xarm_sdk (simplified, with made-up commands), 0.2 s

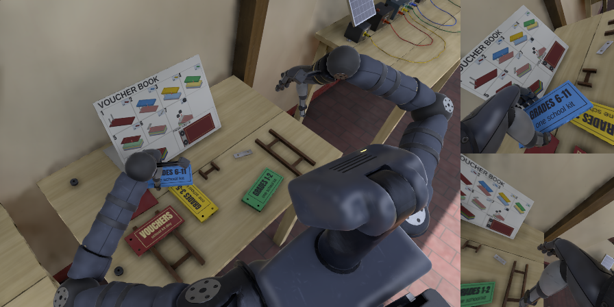R 481 -234 311, 0 0 -100, 100 0 0, 96, tips 15 -12 123, 21 106 124, 4 106 125, -13 107 122, -28 104 102. L 538 162 92, -1 -7 -100, -94 33 -2, 66, tips 15 -6 124, 21 -87 125, 4 -88 125, -13 -87 122, -28 -84 109. Base. Camera -34 313 928, 52 -37 -77, -47 -88 10
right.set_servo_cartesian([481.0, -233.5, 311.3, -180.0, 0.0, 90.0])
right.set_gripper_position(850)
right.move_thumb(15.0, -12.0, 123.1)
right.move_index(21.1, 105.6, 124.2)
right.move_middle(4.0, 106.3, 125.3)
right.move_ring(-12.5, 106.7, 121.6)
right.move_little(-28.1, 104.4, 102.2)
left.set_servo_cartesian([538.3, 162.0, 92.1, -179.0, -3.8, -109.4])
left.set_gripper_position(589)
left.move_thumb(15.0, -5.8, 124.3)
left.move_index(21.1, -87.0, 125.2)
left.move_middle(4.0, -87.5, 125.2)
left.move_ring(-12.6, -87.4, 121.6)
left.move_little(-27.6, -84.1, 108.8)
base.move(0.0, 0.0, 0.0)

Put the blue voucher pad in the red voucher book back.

right.set_servo_cartesian([480.8, -233.5, 311.4, -180.0, 0.0, 90.0])
left.set_servo_cartesian([531.8, 193.2, 87.8, -179.0, -3.9, -100.3])
left.set_gripper_position(457)
left.move_thumb(16.0, -30.8, 122.3)
left.move_index(21.0, -73.4, 124.5)
left.move_middle(4.1, -81.9, 124.4)
left.move_ring(-12.4, -84.0, 121.6)
left.move_little(-27.9, -84.3, 109.3)
base.move(0.1, 0.0, 0.0)
